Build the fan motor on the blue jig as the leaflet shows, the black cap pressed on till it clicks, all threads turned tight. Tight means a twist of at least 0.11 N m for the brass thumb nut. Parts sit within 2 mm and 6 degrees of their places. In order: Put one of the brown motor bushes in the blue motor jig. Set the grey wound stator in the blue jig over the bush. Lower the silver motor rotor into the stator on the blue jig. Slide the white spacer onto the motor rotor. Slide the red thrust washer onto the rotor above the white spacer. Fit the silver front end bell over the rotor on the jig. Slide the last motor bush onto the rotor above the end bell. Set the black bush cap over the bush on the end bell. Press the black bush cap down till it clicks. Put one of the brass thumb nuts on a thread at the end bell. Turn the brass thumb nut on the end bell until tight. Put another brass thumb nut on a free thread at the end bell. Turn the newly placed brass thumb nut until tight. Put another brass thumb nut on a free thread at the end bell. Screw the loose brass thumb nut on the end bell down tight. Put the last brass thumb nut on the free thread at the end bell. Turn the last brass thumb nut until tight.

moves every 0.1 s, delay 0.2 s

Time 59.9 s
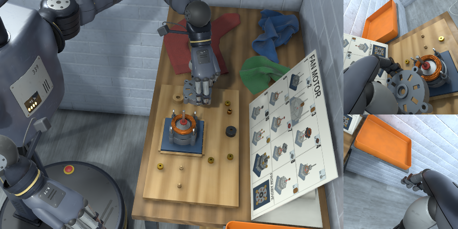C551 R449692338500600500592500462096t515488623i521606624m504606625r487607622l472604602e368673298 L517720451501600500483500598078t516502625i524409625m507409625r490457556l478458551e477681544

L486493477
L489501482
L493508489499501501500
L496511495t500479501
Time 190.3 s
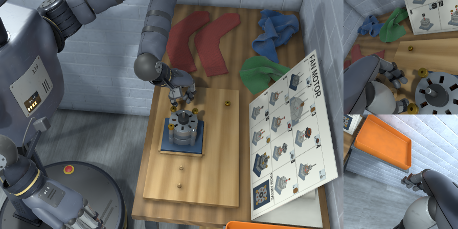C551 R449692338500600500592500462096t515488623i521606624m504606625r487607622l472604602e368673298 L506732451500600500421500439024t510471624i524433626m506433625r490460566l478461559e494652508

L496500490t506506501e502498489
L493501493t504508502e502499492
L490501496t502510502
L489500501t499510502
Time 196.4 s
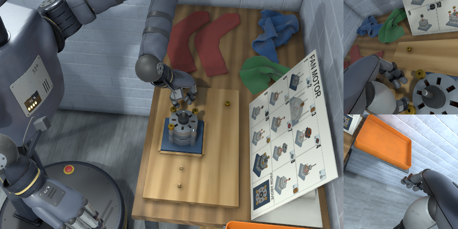C551 R449692338500600500592500462096t515488623i521606624m504606625r487607622l472604602e368673298 L507733450500600500421500439021t513469623i524433626m506433625r490460566l478461559e494652507

L491500497t499505501
L491500501t497505501e499496498
L491500505t495504501
L492500508t493504501
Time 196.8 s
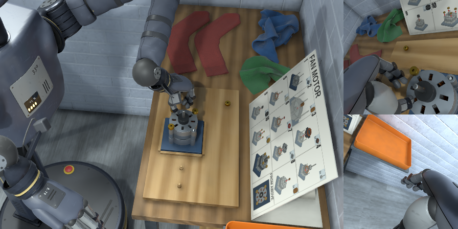C551 R449692338500600500592500461096t515488623i521606624m504606625r487607622l472604602e368673298 L504733446500600500421500439025t521472624i524433626m506433625r490460566l478461559e495651503

L494500511
L499501513t490499500
L503501512t490494499
L508500508t493491498
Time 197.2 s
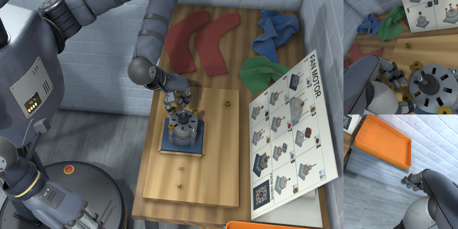C551 R448692337500600500592500461096t515488623i521606624m504606625r487607622l472604602e368673298 L502733449500600500421500439034t519482626i524433626m506433625r490460566l478461559e494651506

L510500503t497491498
L509500499t500494499
L508500496t502496499
L506500493t504499500
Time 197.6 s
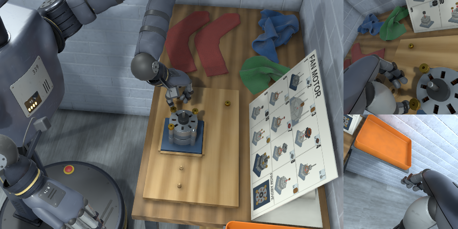C551 R449692338500600500592500462096t515488623i521606624m504606625r487607622l472604602e368673298 L505733452500600500421500439026t510473624i524433626m506433625r490460566l478461559e494652509

L504500491t505501501
L500500490t505504501
L496500491t505506502
L492500494t503507502
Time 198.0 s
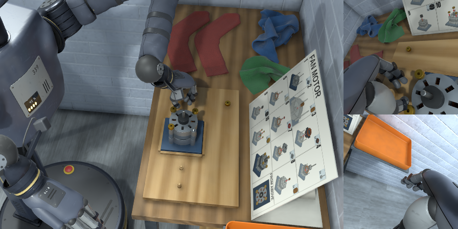C551 R449692338500600500592500462096t515488623i521606624m504606625r487607622l472604602e368673298 L507733449500600500421500439020t513468623i524433626m506433625r490460566l478461559e495652505

L490500496t502510502
L489500500t499512502
L489500504t496513502e499497501
L490501509t493512502e498497505
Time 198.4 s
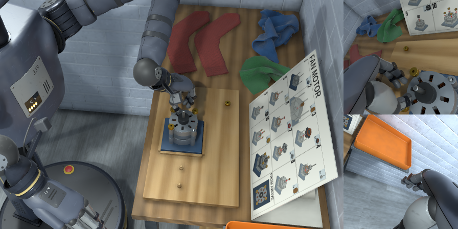C551 R449692338500600500592500462096t515488623i521606624m504606625r487607622l472604602e368673298 L505733447500600500421500439019t520467623i524433626m506433625r490460566l478461559e495652503

L493501511t491510501
L497501513
L502500511t491497499
L507500507t495494499
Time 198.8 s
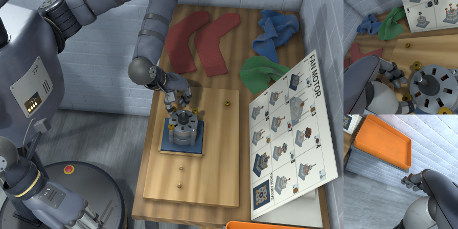C551 R448692337500600500592500461096t515488623i521606624m504606625r487607622l472604602e368673298 L502733449500600500421500439036t517483626i524433626m506433625r490460566l478461559e494651506

L509500503t497493499
L509500499t500493499
L508500496t503493499
L506500493t505495500
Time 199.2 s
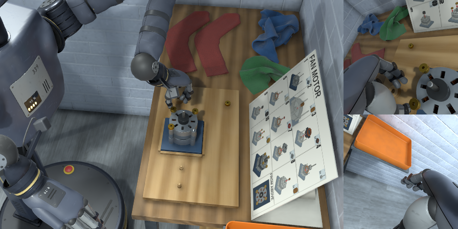C551 R449692338500600500592500462096t515488623i521606624m504606625r487607622l472604602e368673298 L505733452500600500421500439031t509478624i524433626m506433625r490460566l478461559e494651509

L504500490t507498500
L500500489t508500501
L498500488t511503501
L494500491t510507502
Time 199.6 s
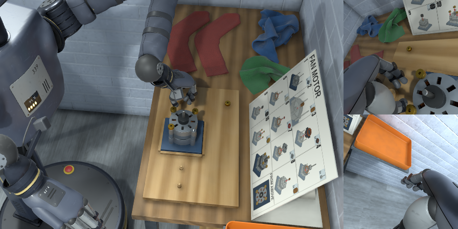C551 R449692338500600500592500462096t515488623i521606624m504606625r487607622l472604602e368673298 L507733450500600500421500439021t507469622i524433626m506433625r490460566l478461559e494652506

L490501495t506509502
L487500498t504513503
L486500498t503517504
L486500496t499522505
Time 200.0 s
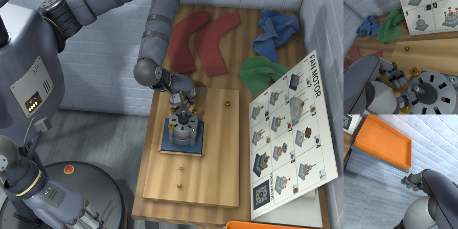C551 R449692338500600500592500462096t515488623i521606624m504606625r487607622l472604602e368673298 L505733447500600500421500439013t519461621i524433626m506433625r490460566l478461559e495651503

L486499494t496527506
L488499494t493532506
L489499495t491537506
Lt489532503
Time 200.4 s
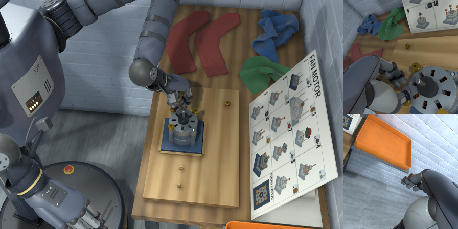C551 R450692338499600500592500462096t515488623i521606624m504606625r487607622l472604602e368673298 L503733447501600500421500438010t525457620i524433626m506433625r490460566l478461559e496651502

Lt495499500
L501501501t499486499
Lt500483499e499497499
Lt501489499
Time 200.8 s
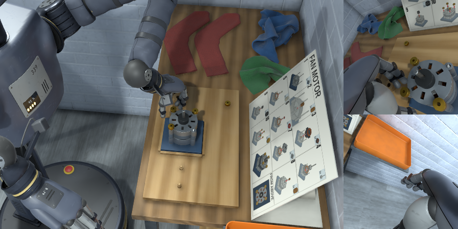C551 R448692338500600500592500461096t515488623i521606624m504606625r487607622l472604602e368673298 L500733446500600500421500439041t514488626i524433626m506433625r490460566l478461559e496651501

Lt500495499
hold
hold
L500498500t500497499i500502499m500501499
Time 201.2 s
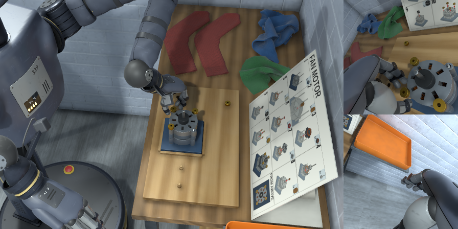C551 R448692337500600500592500462096t515488623i521606624m504606625r487607622l472604602e368673298 L500733446500600500421500439026t515474625i524433626m506433625r490460566l478461559e495651501

L499496500t501489497i499507498m500505498r500500499l501500499
Lt500498500i500502500m500501500r500500501l501500500
Lt501490498i499505499m500505499r500500499l500500499
Lt500495499i500502500m500502500r500500497l500500498
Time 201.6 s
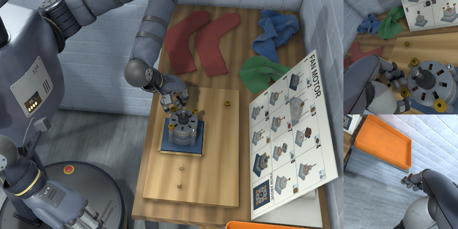C551 R449692338500600500592500462096t515488623i521606624m504606625r487607622l472604602e368673298 L500732446500600500421500439017t516468623i523437624m506436624r490460565l479461559e495650501

Li500503499m500503499r500500497
Lt500498500i500501500m500501500r500500497l500499498
Lt500498500
Lr500499500
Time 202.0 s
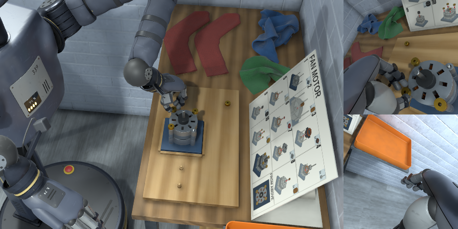C551 R449692338500600500592500462096t515488623i521606624m504606625r487607622l472604602e368673298 L500732446500600500421500439013t515466623i523440624m506438624r490460562l478460556e495650501

Lt500497499i500501500m500501500
hold
Lt500496499i500501500
hold
hold
Li500501500m500501500
hold
hold
hold
Li500501500
L500501500
Lt500496499
hold
hold
Lm500501500
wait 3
Lt501496499i500502499
hold
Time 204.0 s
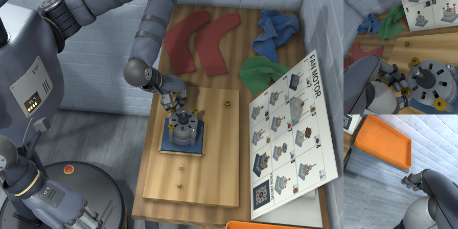C551 R449692338500600500592500462096t515488623i521606624m504606625r487607622l472604602e368673298 L499732446500600500421500439010t515466623i524441624m506441624r490459562l478460556e495650501

hold
L501500501t500498500i500501500
L501499501t499500500i500500501
L500498500t500501500i500498500m500498500
L500497500t500501500
L500497500
L500498500t500502500i500497500m500498500r500500501l500500501
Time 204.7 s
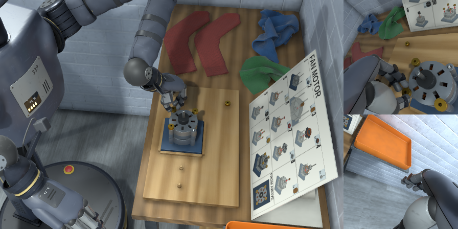C551 R449692338500600500592500462096t515488623i521606624m504606625r487607622l472604602e368673298 L500731446500600500421500439012t515467623i523440624m506440624r490459562l478460556e495650501

Li500497501m500497501r500500502l500500502
Lt500503501i500497501
Lm500498501r500500502
Ll500500501
Lr500501501
L500501500r500501501
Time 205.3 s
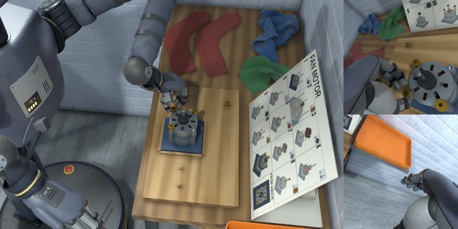C551 R449692338500600500592500462096t515488623i521606624m504606625r487607622l472604602e368673298 L500730446500600500421500439019t515471624i524436625m506436625r490459565l478460558e495649501

L499502500l501501501
L499503500
L500503500
hold
hold
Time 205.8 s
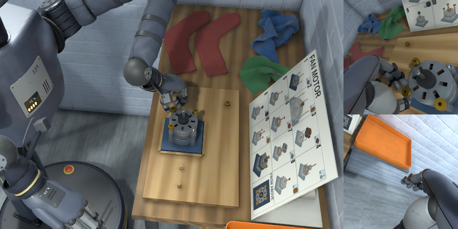C551 R449692338500600500592500462096t515488623i521606624m504606625r487607622l472604602e368673298 L499731446500600500421500439019t515471625i524436625m506436625r490460566l479461559e495650501

Lt500495500i500504500m500503500
Lt500494500m500504500
Li500505500m500504500
Lt500500499i500505500m500504500
Lt500500499i500505500m500504500
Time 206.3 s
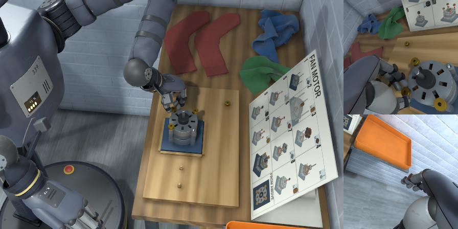C551 R449692338500600500592500462096t515488623i521606624m504606625r487607622l472604602e368673298 L500732446500600500421500439013t515467625i524440625m506440625r490460566l479461559e495650501

Li500500499m500504501
Li500502499m500499500
Lt501487497i499507498m500504498r500500499l500500499
Lt503477492i498512496m500508495r500500497l500500497
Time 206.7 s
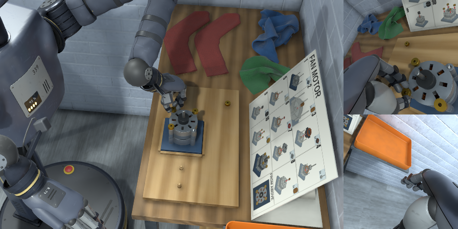C551 R449692338500600500592500462096t515488623i521606624m504606625r487607622l472604602e368673298 L500732446500600500421500439011t515468624i524442625m506443626r490460566l479461559e495650501

Lt502483494i498509497m500507496
Lt501492498i498506498m500505498r500500497
Lt501493498r500500497l501499498
Li499504499m499506498l500499498
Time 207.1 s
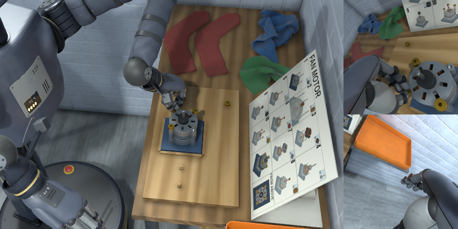C551 R449692338500600500592500462096t515488623i521606624m504606625r487607622l472604602e368673298 L500731446500600500421500439001t515460622i523446624m507443625r491460563l479461557e495650501

Lt501491497i499505498m499506497r500499498
Lt501490496i499506498l500500499
Lt502489496m500507497r499499499
Lt502488495m500507496r499499499
Lt502487495i499507497m500508496
Lt502485494r500499499l500499499
hold
Lt502483493i498508497m499509495r500499499
hold
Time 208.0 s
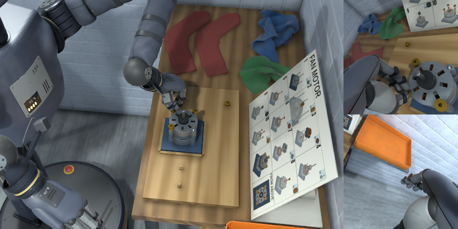C551 R449692338500600500592500462096t515488623i521606624m504606625r487607622l472604602e368673298 L500731446500600500421500439000t515460623i524448624m506444625r490458559l478459554e495650501

L499504499t502481492m499510495r500500499l500500499
L499506500500501500500t503480491i497509496m499511494
L499508500500505501500
L499509500500511501500t503479490i497510495m499512494r500499499
L499510500500523501500t504478489m500512493l501500499e497502515
L500510500500534501500t504477488i498512494m500513493r500499498e493502526
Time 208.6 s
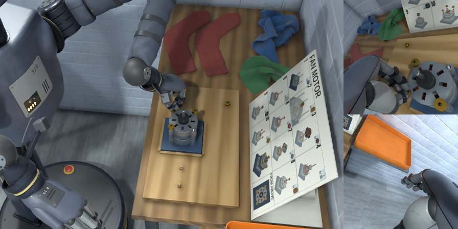C551 R448692338500600500592500462096t515488623i521606624m504606625r487607622l472604602e368673298 L500731446501600500418501443000t515460623i523447624m505444625r490458558l478459553e495650502

L500510500501540501500e492515539
L500509500501541501500t502475488i497513494l500499499e489525547
L500509499500540501500e485530550
L500509499500538501500e481524544
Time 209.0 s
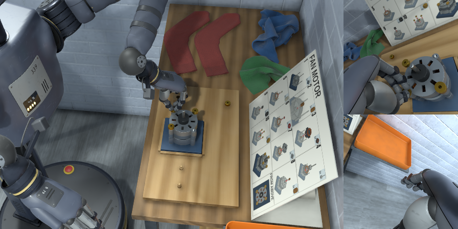C551 R448692338500600500592500462096t515488623i521606624m504606625r487607622l472604602e368673298 L500731446501600500401501489000t518460622i525447624m505445624r490457557l479459552e490654519

L499509499501524501500e488515525
L499509499501509500500e497508508
hold
hold
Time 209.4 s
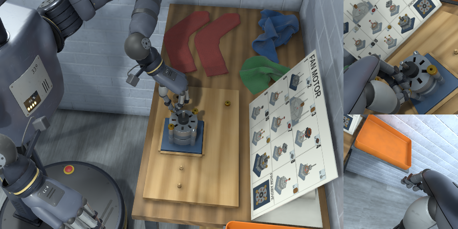C551 R448692338500600500592500462096t515488623i521606624m504606625r487607622l472604602e368673298 L500731446501600499405501530000t520460622i524446624m505447624r490457556l478458551e485660531

L500503499501501502500
L500497499501498502500t499476489
L499496499501482501500t498484493i498508497m501506496r500501502l500501501
L498496498501466500500t496499499i500498499m501497499r500504504l501501502e522485459
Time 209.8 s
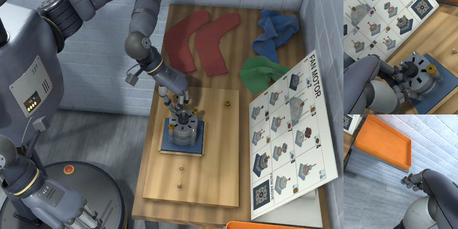C551 R448692338500600500592500462096t515488623i521606624m504606625r487607622l472604602e368673298 L500731446500600499405501531000t520460623i524446624m505446624r490457556l478458551e485660532

L499496498501457500500t496510502i501491501m501491501r500502508l501502507e523484448
L500497498500454499500t498513502i501490501m501491500r500501507e520490450
L500500500500456500500i499491501m501493501l500501505
L500501501501462500500t500505500r500500502l500501502
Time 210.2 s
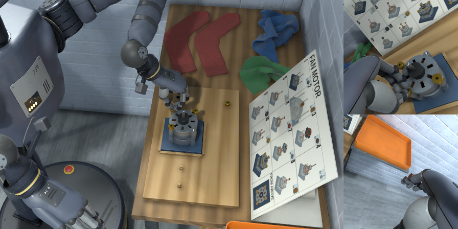C551 R449692338500600500592500461096t515488623i521606624m504606625r487607622l472604602e368673298 L499730445500600499402499480007t516463623i525441625m506440625r490460562l479460555e493655512

L500500501501477500500t500501500i499499500r500500501
Lr500500501l500500501
L499500500l500500501
hold
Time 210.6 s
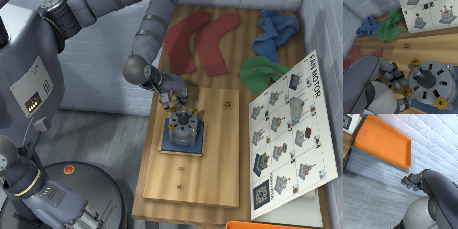C551 R449692338500600500592500461096t515488623i521606624m504606625r487607622l472604602e368673298 L499730445500600500420500440021t515471624i523435625m507435625r490460565l479461559e496656503

L500501500
L501503500t500495499i500502500m500502500r500500499l500500499
L501504501t499500500i500499500m500499500r499500500l501500500
L500503501t500496499i500502499m500502499r500500499l500500499
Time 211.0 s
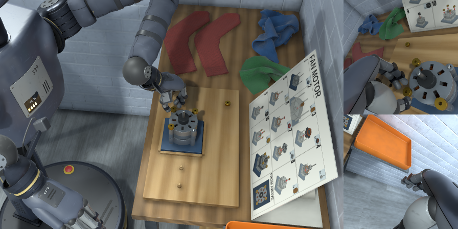C551 R449692338500600500592500462096t515488623i521606624m504606625r487607622l472604602e368673298 L499730445500600500421500439021t515471624i524436625m507435625r490460566l479461560e497656503

L500502500t500502500i500499500m499500500r500500501l500500501
Li500500501e500497499
L500501500t500502501i500500501m500500501
hold
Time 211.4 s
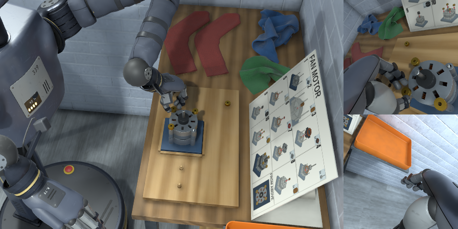C551 R449692338500600500592500462096t515488623i521606624m504606625r487607622l472604602e368673298 L500732446500600500420500439018t515469624i524436625m506436625r490460566l478461559e497656503

Lt500497500i500505499m500503500
Lt500495500i500506500m500505500
Lt500495500i500506500m500505500
Lt500501500i500505500m500505500
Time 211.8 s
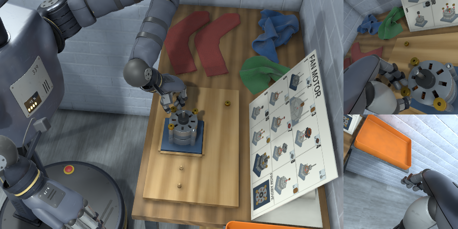C551 R449692338500600500592500462096t515488623i521606624m504606625r487607622l472604602e368673298 L500732446500600500420500439016t515469624i524439625m506438625r490460566l478461560e497656503

Lt500501500i500501500m500505500
Lt501493498i499505498m500503498r500500499l501500499
Lt502479493i498510496m500507496r500500497l501500498
Lt503469487i497515494m499512493l501500497
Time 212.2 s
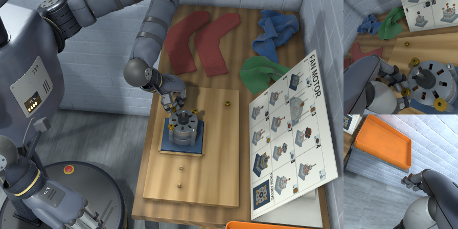C551 R449692338500600500592500462096t515488623i521606624m504606625r487607622l472604602e368673298 L500732446500600500420500439011t515468625i524442626m506443626r490460566l479461560e497656503

Lt503472489m499511495r500500497
Lt502483493i497510496m499510495r500500497l501500497
Lt502482493r500500497
Lt503481491i498509496m500511494r500500497l500500498
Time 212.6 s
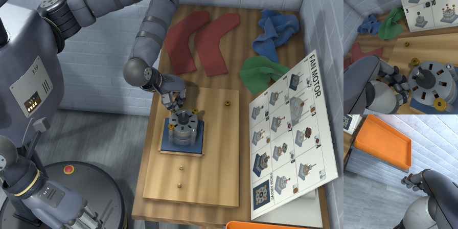C551 R449692338500600500592500462096t515488623i521606624m504606625r487607622l472604602e368673298 L500731445500600500420500439000t515460623i524447624m506443625r490460563l479461557e497656503

Lt503480491i498510496r500500497l500500498
hold
Lt503478489m499512493r500499498l500499498
Lt503477489i497511495m499513493
hold
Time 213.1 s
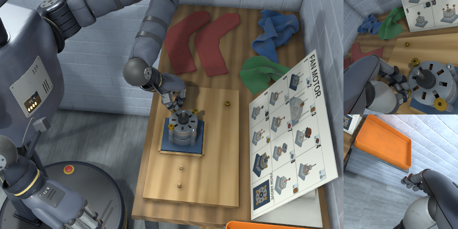C551 R449692338500600500592500462096t515488623i521606624m504606625r487607622l472604602e368673298 L500731446500600500421500439000t515460623i524447624m506443625r490459558l479460553e497656503

Lt503475487i497512494m499514492r499499498l500499499
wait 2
L500504500r500499499l500499499
L500506500
L500508500500505501500
L500509500500511501500
L500510500500523501500
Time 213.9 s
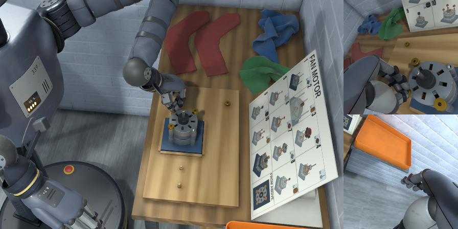C551 R448692338500600500592500462096t515488623i521606624m504606625r487607622l472604602e368673298 L500731446501600500419500441000t516459622i524446624m506443625r490458556l478458551e497656503

L500510500500534501500e492502527
L501510500500539501500e488503535
L501510499500541501500e484507540
L500510499501541501500
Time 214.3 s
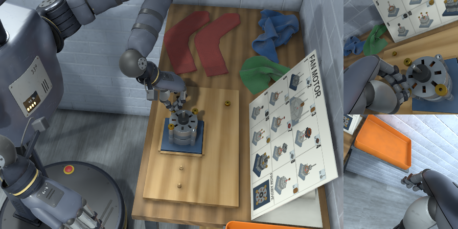C551 R448692338500600500592500462096t515488623i521606624m504606625r487607622l472604602e368673298 L499731446501600499402500481000t519459622i524445624m506445624r490458556l478458551e493656515

L500510499501538500500e481522542
L500510498501525500500e489521527
hold
hold
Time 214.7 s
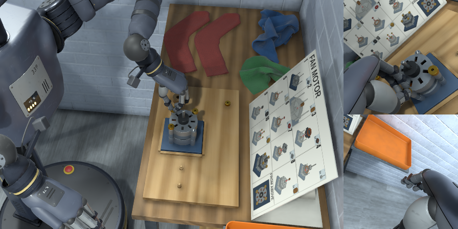C551 R448692338500600500592500462096t515488623i521606624m504606625r487607622l472604602e368673298 L500731446501600499404501530000t522460622i524445624m506447624r490458556l478458551e485661531

hold
L500503498
L500497499501498501500t498476489i497513495m500509494r500499500
L499495498500483501500t496484493i498508497m500505496r500500501l500501501
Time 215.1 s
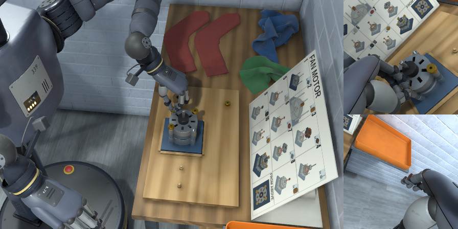C551 R448692338500600500592500462096t515488623i521606624m504606625r487607622l472604602e368673298 L500731446500600499405501531000t522460622i524445624m506447624r490458556l478458551e485662532

L498495497500467500500t494499500i499498500m500496500r500501503l501503503
L498493496500467499500t494510502i500491501m500491502r500502508l501502507e520486459
L499492497501476499500t495513502i500490501m501491501r500501505e512486469
L500496499501487500500t497512502e506493484
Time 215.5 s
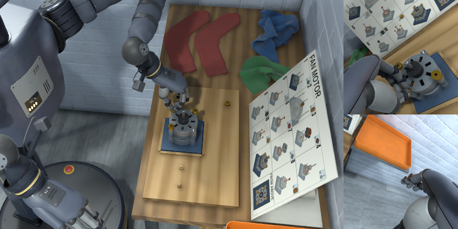C551 R449692338500600500592500461096t515488623i521606624m504606625r487607622l472604602e368673298 L499730445500600499400500495002t517460623i523443624m506442624r490459560l479461554e491658520

Lt499505500i500497500m500497500r500500502l500500502
hold
Lr500500502
L500499500t500504500i500496500m500496500r500500502l500500501
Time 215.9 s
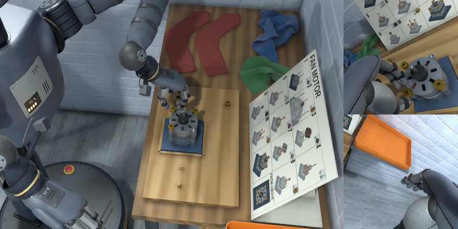C551 R449692338500600500592500462096t515488623i521606624m504606625r487607622l472604602e368673298 L499729445500600500401500484021t515471624i524435625m506435625r490459564l478461559e492657516

L503492502
L508486504
L516491509500499500500
L525501514500498500500
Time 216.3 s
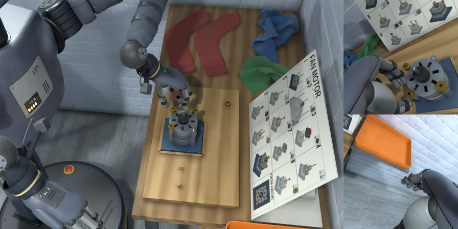C551 R449692337500600500592500462096t515488623i521606624m504606625r487607622l472604602e368673298 L501726446500600500401500484028t515474624i524432625m506432625r490459566l478461560e491656519

L533512518500498500500
L539520520500498500500
L541523521500498500500e494513516
L541524522500497499500e495510513
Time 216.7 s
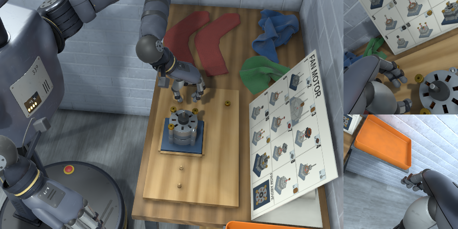C551 R449692338500600500592500462096t515488623i521606624m504606625r487607622l472604602e368673298 L515730453499600500402499481028t515475624i524431625m506431625r490459566l478461560e488661527

L541524522500497499500
L541524521500498499500
L539522520500498499500
L535520518500498499500e501516502
